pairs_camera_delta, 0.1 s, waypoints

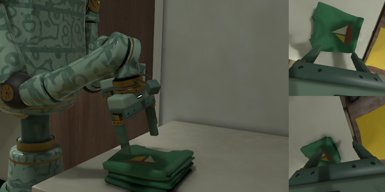R -9 103 743, 20 95 23, -60 31 -74, 97. L -61 64 956, 23 97 1, -39 11 -91, 97. Base. Camera 1165, 3 -99 -15

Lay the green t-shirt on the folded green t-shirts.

R: position x=-10 y=-4 z=-11 rotation rx=-0.3 ry=+2.8 rz=+1.4 grip=+8 | L: position x=+8 y=-8 z=+11 rotation rx=+1.5 ry=-0.3 rz=+2.4 grip=+7 | base forward=+0 left=+0 turn_left=+0.0
